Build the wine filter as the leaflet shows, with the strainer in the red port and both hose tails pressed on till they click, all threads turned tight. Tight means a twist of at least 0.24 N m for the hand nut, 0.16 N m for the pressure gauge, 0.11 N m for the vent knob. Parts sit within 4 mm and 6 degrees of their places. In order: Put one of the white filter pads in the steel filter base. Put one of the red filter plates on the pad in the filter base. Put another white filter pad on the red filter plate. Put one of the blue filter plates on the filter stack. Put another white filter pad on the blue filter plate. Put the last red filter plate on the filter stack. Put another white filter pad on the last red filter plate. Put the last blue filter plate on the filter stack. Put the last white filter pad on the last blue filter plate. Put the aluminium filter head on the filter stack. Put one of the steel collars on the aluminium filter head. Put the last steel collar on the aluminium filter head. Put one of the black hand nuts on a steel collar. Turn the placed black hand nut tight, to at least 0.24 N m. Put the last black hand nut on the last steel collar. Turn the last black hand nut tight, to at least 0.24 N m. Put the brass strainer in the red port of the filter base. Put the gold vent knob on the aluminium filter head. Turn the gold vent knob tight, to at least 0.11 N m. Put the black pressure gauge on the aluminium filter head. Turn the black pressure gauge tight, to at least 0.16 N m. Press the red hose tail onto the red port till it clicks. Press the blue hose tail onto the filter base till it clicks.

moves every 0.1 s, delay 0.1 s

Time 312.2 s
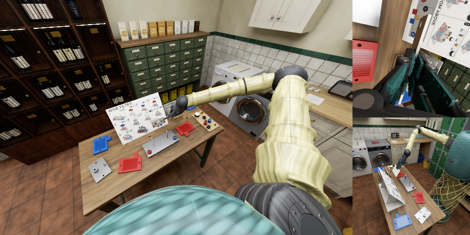C545 R495657415468581549455441567003e620561364

R484503458519499512500
R485506458519500512500
R485510457519500513500
R485513457519500513500
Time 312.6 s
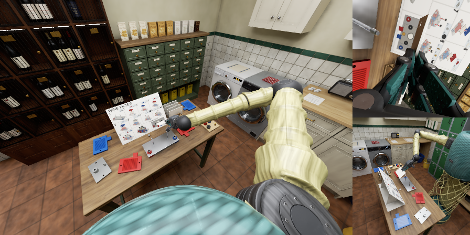C545 R488658396455558567467419548003e624576363

R484515458519500512500
R485518459518500512500
R488516466515500510500
R492512476511500507500
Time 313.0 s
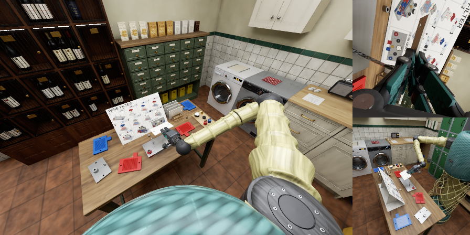C545 R482663378446530579483405525003e617596366

R496507487506500503500
R498505495503500501500
R499502499
hold
